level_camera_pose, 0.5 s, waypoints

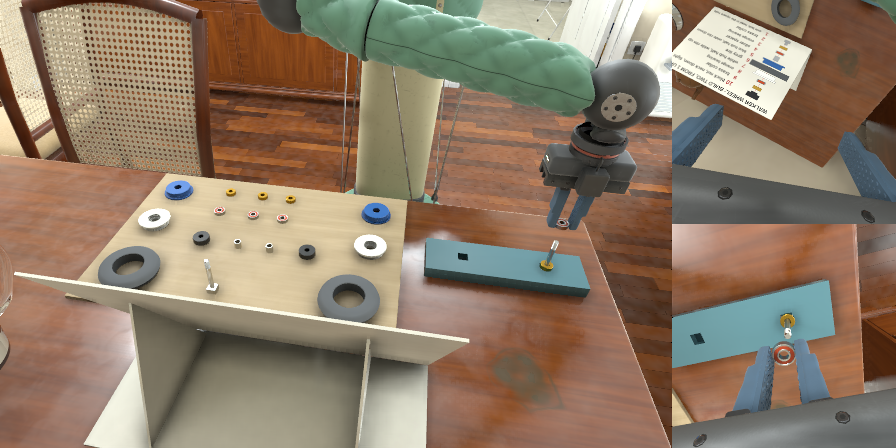R 366 450 559, -1 100 1, 99 1 -17, 21. L 235 66 465, -35 90 -27, 94 33 -12, 110. Camera 578, 1 64 77, 100 -1 0
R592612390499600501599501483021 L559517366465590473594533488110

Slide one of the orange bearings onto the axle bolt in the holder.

R593620390500600500599500483015 L559516366
